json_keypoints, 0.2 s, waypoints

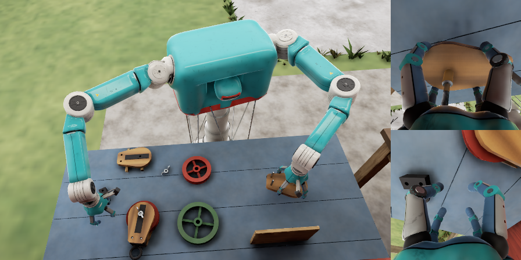R 416 -611 901, 0 1 -100, 83 -55 -1, 63, tips 0 -38 123, 38 0 123, 0 38 123, -38 0 123. L 525 126 916, 0 0 -100, 32 -95 0, 112, tips 0 63 124, 63 0 124, 0 -63 124, -62 0 124. Base. Camera 874 -321 1944, -57 13 -81, 27 96 -4
{"right": {"points": [416.3, -612.2, 1020.7, 381.6, -588.4, 900.9, 450.9, -634.1, 900.5], "thumb": [0.0, -38.5, 123.2], "index": [37.8, 0.0, 122.9], "middle": [0.0, 37.9, 123.1], "ring": [-37.8, 0.0, 122.9]}, "left": {"points": [525.0, 126.1, 1036.2, 546.3, 63.5, 916.2, 503.9, 188.8, 916.2], "thumb": [0.0, 62.8, 124.0], "index": [63.2, 0.0, 123.8], "middle": [0.0, -62.9, 123.8], "ring": [-61.9, 0.0, 123.8]}, "base": [0.0, 0.0, 0.000]}

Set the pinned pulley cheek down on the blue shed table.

{"right": {"points": [416.4, -612.2, 1020.8, 381.3, -588.3, 901.1, 450.6, -634.1, 900.4], "thumb": [0.0, -37.8, 122.3], "index": [38.1, 0.0, 123.0], "middle": [0.0, 38.9, 123.0], "ring": [-38.1, 0.0, 123.0]}, "left": {"points": [525.6, 126.7, 1053.0, 544.6, 71.7, 933.0, 506.3, 181.8, 933.1], "thumb": [0.0, 26.9, 122.5], "index": [8.5, 0.0, 115.4], "middle": [0.0, -9.0, 115.5], "ring": [-8.8, 0.0, 115.6]}, "base": [-0.3, 0.0, 0.000]}
